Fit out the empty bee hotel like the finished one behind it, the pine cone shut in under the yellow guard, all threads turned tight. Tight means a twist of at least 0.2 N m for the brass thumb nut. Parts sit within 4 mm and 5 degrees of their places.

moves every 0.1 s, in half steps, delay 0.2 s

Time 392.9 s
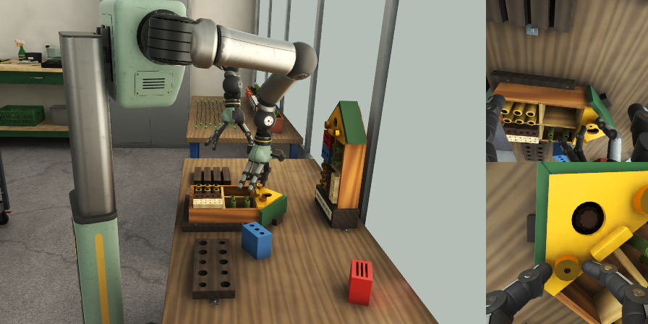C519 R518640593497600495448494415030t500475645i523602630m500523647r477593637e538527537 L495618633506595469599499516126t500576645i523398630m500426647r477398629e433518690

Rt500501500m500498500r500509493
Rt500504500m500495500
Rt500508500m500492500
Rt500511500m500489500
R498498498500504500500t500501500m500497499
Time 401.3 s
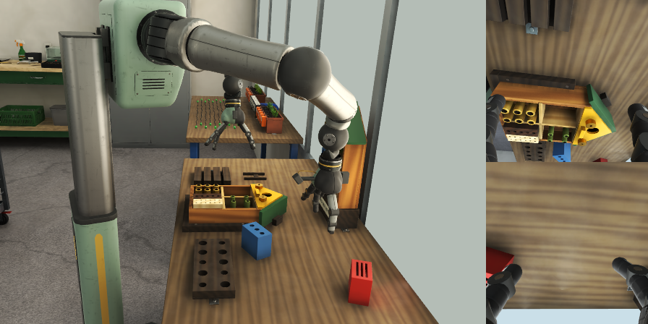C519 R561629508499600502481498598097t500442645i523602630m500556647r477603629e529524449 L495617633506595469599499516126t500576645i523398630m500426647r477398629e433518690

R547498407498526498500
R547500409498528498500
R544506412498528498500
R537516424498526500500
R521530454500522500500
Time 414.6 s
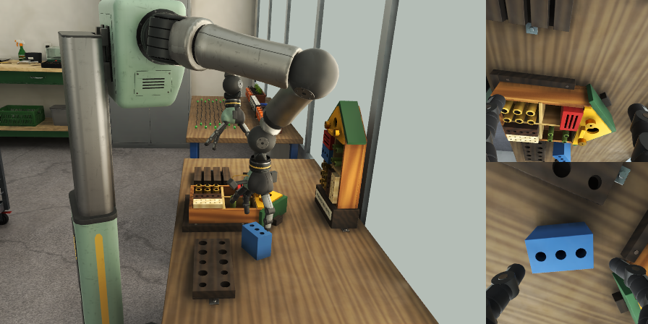C519 R515636520499600501446499584090t500445645i523603629m500553647r477603629e535525459 L495617633506595469599499516126t500576645i523398630m500426647r477398629e433518690

R498498500
hold
R496502498t500499500m500501500
R498518500t500496500m500504500
R500534500498502498500
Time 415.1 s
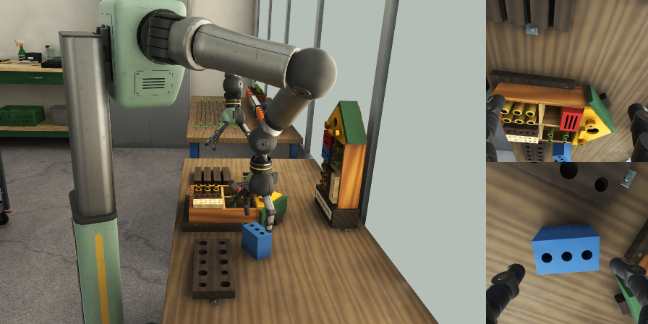C519 R515636519499600501445499583090t500445645i523603629m500553647r477603629e534525457 L496618633506595469599499516126t500576645i523398630m500426647r477398629e433518690

R500540502
R500536500500500500500
R498520500
hold
hold
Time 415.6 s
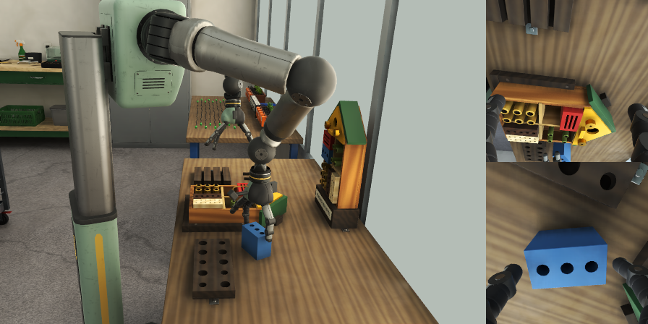C519 R515644519500600500446500584097t500442645i523603629m500557647r477603629e535529460 L496618633506595469599499516126t500576645i523398630m500426647r477398629e433518690

R498498498
Rt500502500m500499500
Rt500506500m500495500
Rt500509500m500492500
Rt500511500m500490500
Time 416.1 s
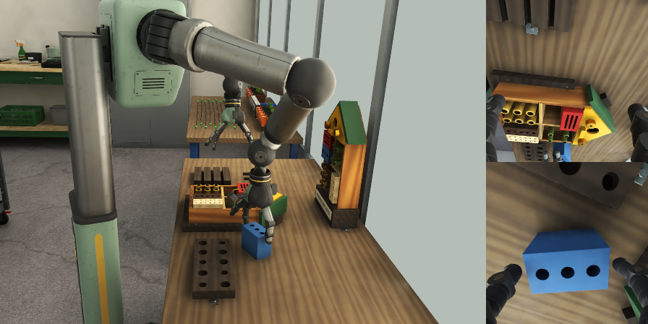C519 R515645519500600500445500584097t500442645i523603629m500557647r477603629e535530460 L495618633506595469599499516126t500576645i523398630m500426647r477398629e433518690

Rm500489500
Rt500506500m500501500
Rt500498500i500499501m500493500r500499501
Rt500508500i500495504m500477498r500495504
Rt500518499i500494505m500462494r500494505
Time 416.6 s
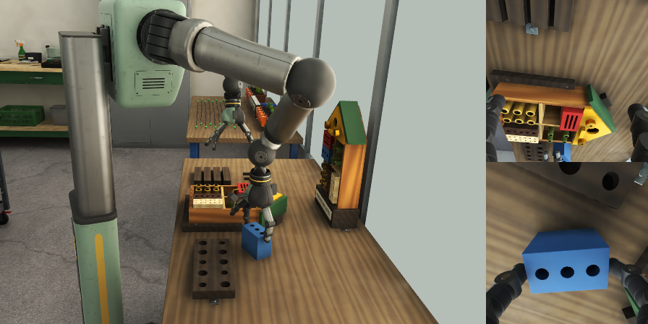C519 R515645519500600500445500584081t500450645i523603629m500549647r477603629e535530460 L496618633506595469599499516126t500576645i523398630m500426647r477398629e433518690

Rt500523498i500494505m500464493r500494505
R498496500t500528496i500494505m500462491r500494505
R498476500t500529496i500494505m500462491r500494505
R498448500500504500500i500493505r500493505
R498418502498510498500t500526497i500493504r500493505
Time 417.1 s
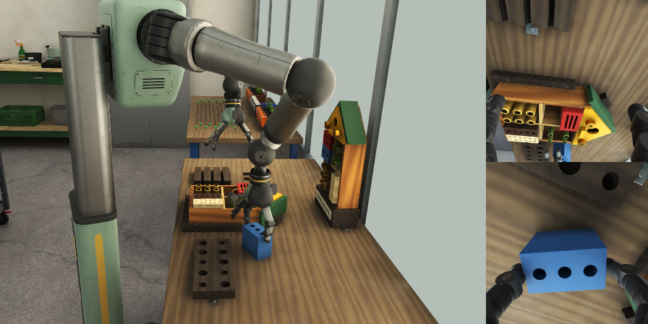C519 R515645519500600500445500584077t500449645i523596634m500545647r477596635e535530460 L496618633506595469599499516126t500576645i523398630m500426647r477398629e433518690

R495398508498514498500i500493504m500461491r500496503e508446499
R486404535498516500500i500493504r500496502
R477422564496518500500i500493504r500499500
R470452589496518500500i500493504
R464476603498516500500r500496502e541486652
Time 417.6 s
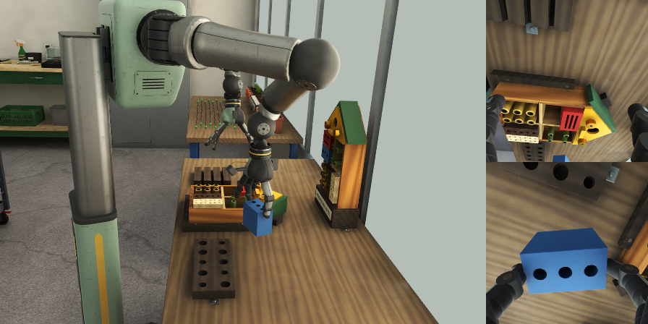C519 R514624522501600500454501589077t500450645i523586641m500545647r477588641e536519460 L495617633506595469599499516126t500576645i523398630m500426647r477398629e433518690

R460488606498514500500e532476663
R462488606498514500500r500494503e516478659
R460488604498516500500e498486643
R460488606500516500500r500496502e484472639
R462490604500514500500e476472626
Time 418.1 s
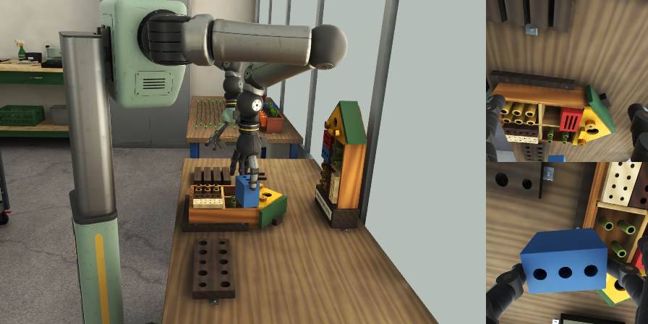C519 R506617549501600496467504594077t500450645i523579645m500545647r477583643e547514499 L496618633505595469599499516126t500576645i523398630m500426647r477398629e433518690

R464490605498514500500r500497501
R462488604500514500500
R463492598500514500500e457486596
R471520575500514500500e456492584
R483546546500512498500t500527497
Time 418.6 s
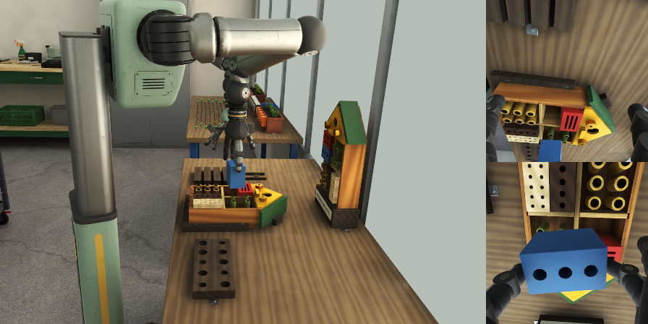C519 R497615578501600495481505598077t500450645i523579645m500545647r477578645e540510533 L495618633506595469599499516126t500576645i523398630m500426647r477398629e433518690

R492554517500508500500
R500544502
R503524494
R498506496
hold
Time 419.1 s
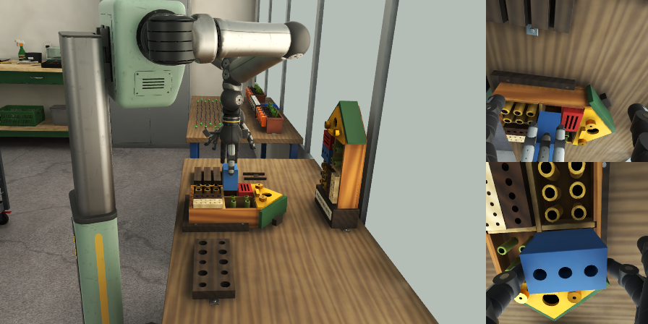C519 R492625590501600493490507599077t500450645i523579645m500545647r477578645e534515547 L495618633506595469599499516126t500576645i523398630m500426647r477398629e433518690

hold
hold
hold
R501500494
hold
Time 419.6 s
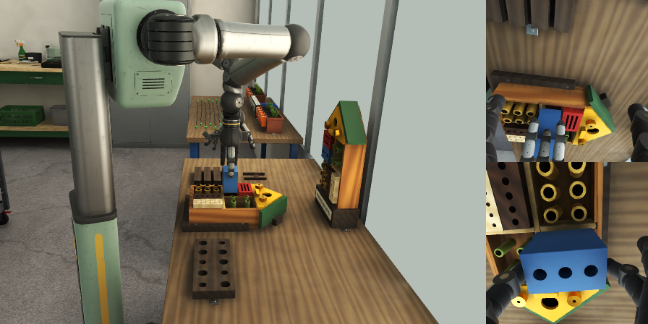C519 R492626590501600494490506599077t500450645i523579645m500545647r477578645e534516547 L495618633506595469599499516126t500576645i523398630m500426647r477398629e433518690

R501498494
hold
hold
hold
R500500500
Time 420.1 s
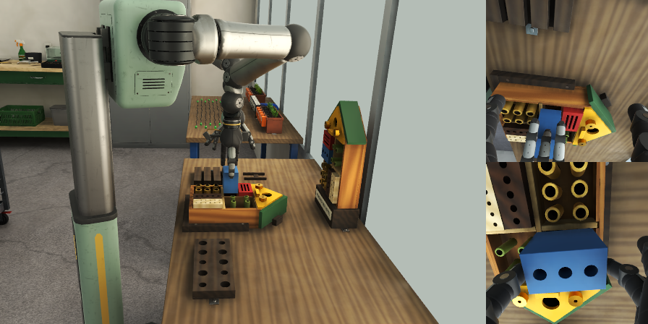C519 R493626590501600494490506599077t500450645i523579645m500545647r477578645e534516546 L495618633506595469599499516126t500576645i523398630m500426647r477398629e433518690

R502504502502500498500
R502506502
R502508500
R500508498
R498504500
R498502502502500500500
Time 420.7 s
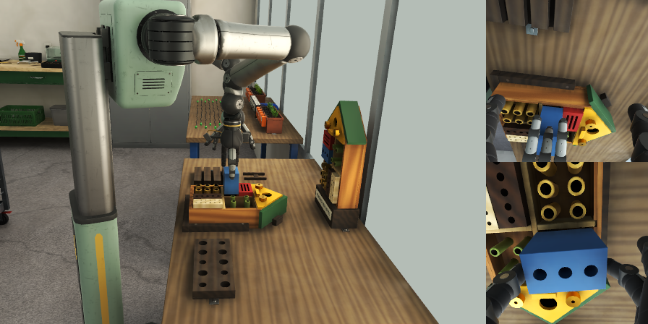C519 R493627591502600495490506599077t500450645i523579645m500545647r477578645e534517546 L495618633506595469599499516126t500576645i523398630m500426647r477398629e433518690

R500504496506500501500
R501504490510500501500
R499506490510500501500
R499508492506500501500
R498510496
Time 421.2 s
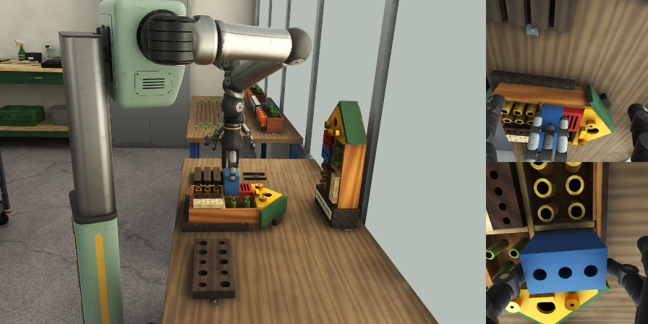C519 R493629590501600498490502599077t500450645i523579645m500545647r477578645e535518544 L495618633506595469599499516126t500576645i523398630m500426647r477398629e433518690

R498508498
R498508498
R498510496
R500510496
R500510496
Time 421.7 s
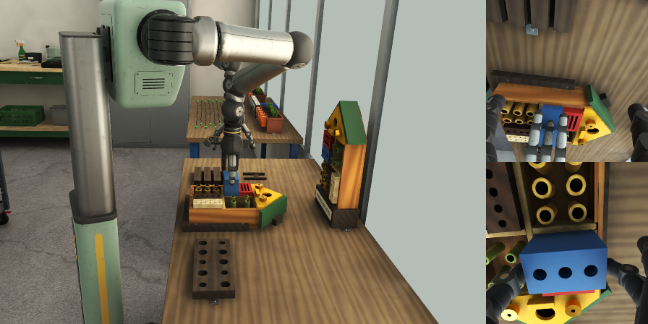C519 R493632590501600501489499599077t500450645i523579645m500545647r477578645e536520543 L495618633506595469599499516126t500576645i523398630m500426647r477398629e433518690

R498508498
R498508498
R498510498
R498510498
R498510498e498502504
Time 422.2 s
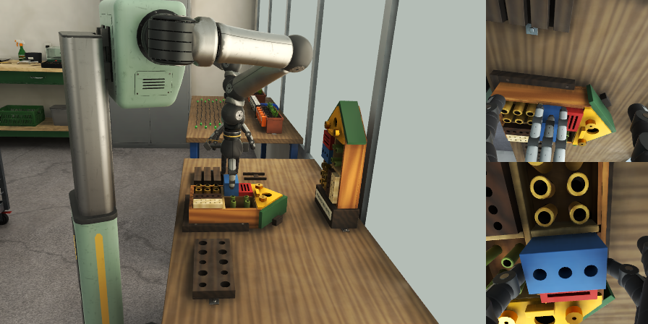C519 R493635590501600501489499599077t500450645i523579645m500545647r477578645e535523543 L495618633506595469599499516126t500576645i523398630m500426647r477398629e433518690

R500510498
R500508496
R498508496
R498510498
R498510498
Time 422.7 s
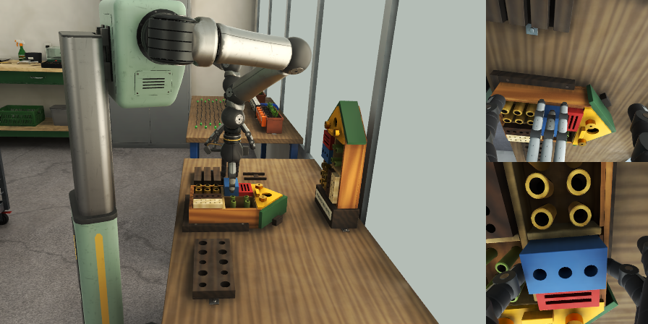C519 R493638590501600501489499599077t500450645i523579645m500545647r477578645e535524544 L495618633506595469599499516126t500576645i523398630m500426647r477398629e433518690

R498510498
R498510498
R498510498
R500508496
hold
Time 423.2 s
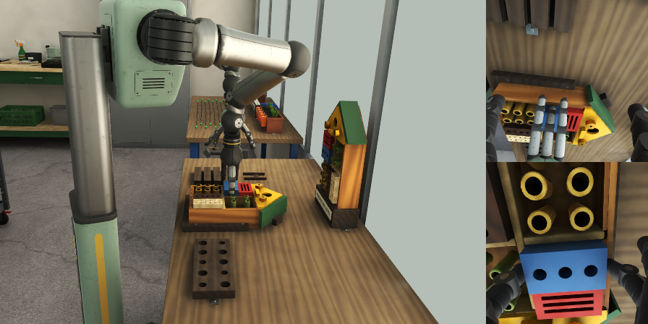C519 R493641590501600501490499599077t500450645i523579645m500545647r477578645e534527544 L495618633506595469599499516126t500576645i523398630m500426647r477398629e433518690

R500502496
hold
hold
R500498498500500500500
hold
hold
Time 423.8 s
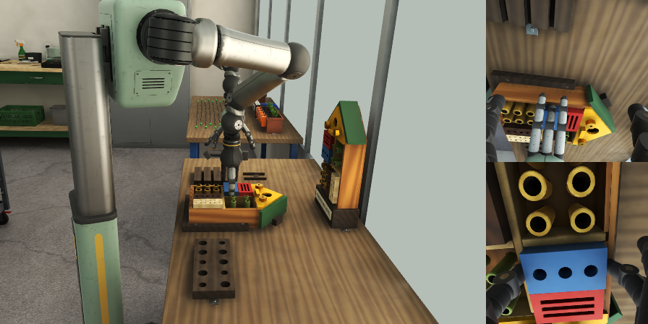C519 R493642590501600502489498599077t500450645i523579645m500545647r477578645e534527544 L495618633506595469599499516126t500576645i523398630m500426647r477398629e433518690

R498498498
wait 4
R500500496t500519499m500472496
R500502496t500506500m500492500
Rt500499500m500501500
R500502498498500500500
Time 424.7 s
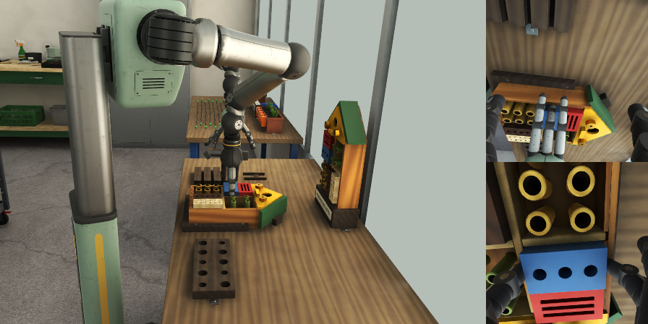C519 R493642590501600502489498599078t500449645i523579645m500545647r477578645e534527543 L495618633506595469599499516126t500576645i523398630m500426647r477398629e433518690

Rm500501500
Rt500499500
Rm500502501
R498498498
R498482498m500503501
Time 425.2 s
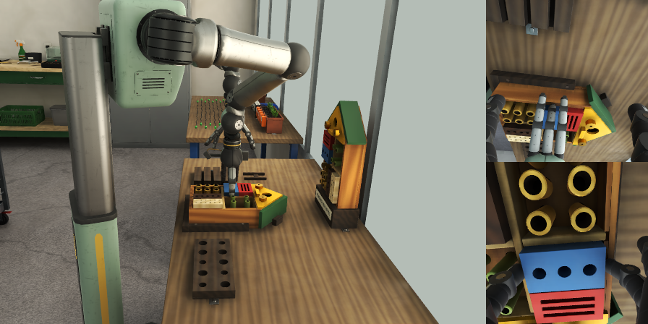C519 R493642590500600501489499599082t500447645i523579645m500546646r477578645e534527544 L495618633506595469599499516126t500576645i523398630m500426647r477398629e433518690

R498460498500498500500
R500434498500486498500t500494500i500524484m500506500r500525484
R498416496500474496500t500496500m500505499
R501408492500468496500e502424500
R506412487500466496500t500498500
